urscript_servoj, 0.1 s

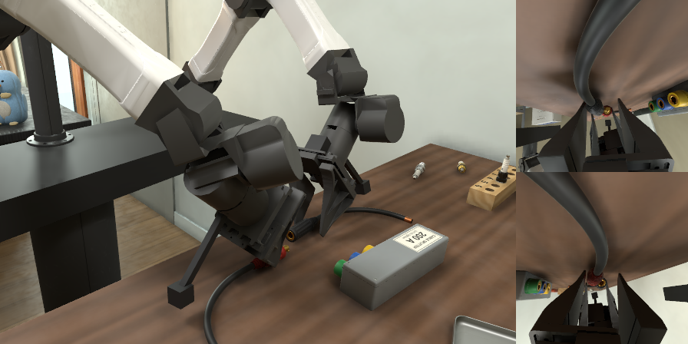R joints 27 51 76 28 48 -49, 492 15 16, -1 74 -68, -100 5 7, 46. L joints 9 42 91 33 43 -80, 502 134 16, 5 -75 -66, 99 -4 11, 45. Camera 802 -402 360, -56 73 -39, 78 62 4
servoj([0.4645, 0.8833, 1.3229, 0.4914, 0.8446, -0.8589]) # right
rq_move(97) # right
servoj([0.1574, 0.7341, 1.5865, 0.5795, 0.7517, -1.3950]) # left
rq_move(100) # left

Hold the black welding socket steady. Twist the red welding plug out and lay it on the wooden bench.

servoj([0.4646, 0.8799, 1.3181, 0.5034, 0.8447, -0.8605]) # right
servoj([0.1574, 0.7297, 1.5828, 0.6081, 0.7517, -1.3950]) # left
